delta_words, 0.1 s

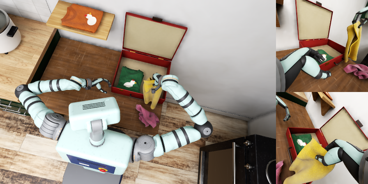R 215 943 451, 1 100 -6, -26 6 96, 1, tips 19 36 103, 13 51 105, 3 48 104. L -62 1074 462, 72 58 -38, -46 0 -89, 37, tips 12 -14 105, 18 -64 105, 3 -64 105. Base. Camera 2036, 11 92 38, 99 -12 0

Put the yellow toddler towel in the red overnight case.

R right 4 down 4 away 17 tipnear 2 close 1t497523487i503481491m501494497 L near 1 close 1t500501500i500500500m500500500 B500500500
